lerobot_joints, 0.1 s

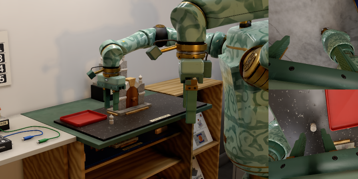R joints 112 21 -104 81 -110 96 -22, 576 -99 79, 1 0 -100, 77 -63 0, 37. L joints 39 132 -22 124 155 -94 41, 319 440 229, 0 0 -100, 0 -100 0, 110. Torso joints 230. Base. Camera 378 1256 468, 8 -97 -23, -100 -8 0
{"right_j1.pos": 111.7, "right_j2.pos": 20.9, "right_j3.pos": -103.9, "right_j4.pos": 80.6, "right_j5.pos": -109.5, "right_j6.pos": 96.4, "right_j7.pos": -22.0, "right_grip.pos": 34, "left_j1.pos": 39.1, "left_j2.pos": 131.6, "left_j3.pos": -21.6, "left_j4.pos": 124.5, "left_j5.pos": 154.7, "left_j6.pos": -93.7, "left_j7.pos": 41.2, "left_grip.pos": 100, "t1.pos": 230.4, "forward.pos": 0.0, "left.pos": 0.0, "turn_left.pos": 0.0}

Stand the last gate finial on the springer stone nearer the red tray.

{"right_j1.pos": 109.3, "right_j2.pos": 20.8, "right_j3.pos": -104.3, "right_j4.pos": 80.7, "right_j5.pos": -110.5, "right_j6.pos": 94.2, "right_j7.pos": -20.6, "right_grip.pos": 34, "left_j1.pos": 39.2, "left_j2.pos": 131.6, "left_j3.pos": -21.7, "left_j4.pos": 124.5, "left_j5.pos": 154.7, "left_j6.pos": -93.7, "left_j7.pos": 41.2, "left_grip.pos": 100, "t1.pos": 230.3, "forward.pos": 0.0, "left.pos": 0.0, "turn_left.pos": 0.0}
